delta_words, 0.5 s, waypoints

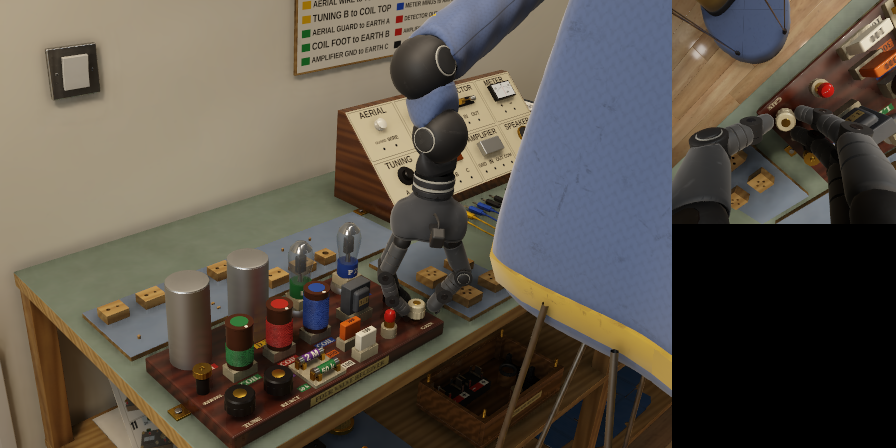R 151 611 981, -3 100 -3, -100 -3 3, 24, tips 0 -25 175, 15 23 178, -15 20 178. Base. Camera 670, 2 44 90, 100 -4 0

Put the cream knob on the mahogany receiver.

R left 3 up 81 near 1 tipaway 1 ccw 16 tipright 1 open 56t500473501i500527500m500530500 B500500500
